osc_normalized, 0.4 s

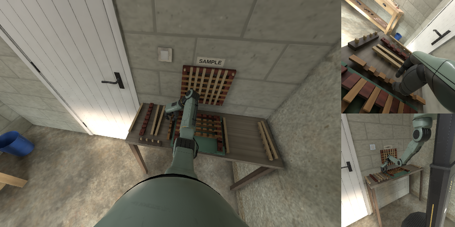R 705 13 49, 1 4 -100, 16 99 4, 7, tips 19 38 148, 21 75 150, 8 52 89, -13 48 80. Base. Head 1 49. Camera 108 2 796, 66 1 -76, 2 -100 0

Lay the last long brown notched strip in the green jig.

[-0.007, -0.012, -0.001, 0.013, 0.014, 0.028, 0.86, 0.000, 0.000, 0.000, 0.000, 0.000, 0.000, 0.000, 0.000, 0.000, 0.000, 0.000, 0.000, 0.000, 0.000, 0.000, 0.000, 0.000]
